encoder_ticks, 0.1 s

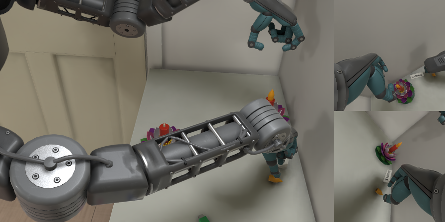R joints 73 13 -76 49 82 -48 -46, 733 -31 55, 29 -10 -95, 33 94 0, 14, tips 15 26 124, 15 66 125, 7 44 74, -10 41 66. L joints 64 13 -30 76 26 -93 27, 703 146 245, 0 -6 -100, -100 -1 0, 25, tips 16 -19 107, 16 -75 107, 6 -43 74, -10 -40 66. Torso joints 287. Base. Camera 539 -572 647, -9 76 -64, 99 11 0
2880,2193,1187,2607,2986,1503,1520,14,15,26,124,15,66,125,7,44,74,-10,41,66,2775,2200,1707,2918,2344,985,2358,25,16,-19,107,16,-75,107,6,-43,74,-10,-40,66,287,0,0,2048

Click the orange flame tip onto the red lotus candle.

2876,2192,1187,2605,2984,1508,1518,15,15,25,124,15,68,125,6,43,74,-10,41,67,2775,2200,1707,2918,2344,985,2358,25,16,-20,107,16,-75,107,6,-44,74,-10,-40,65,287,0,0,2048
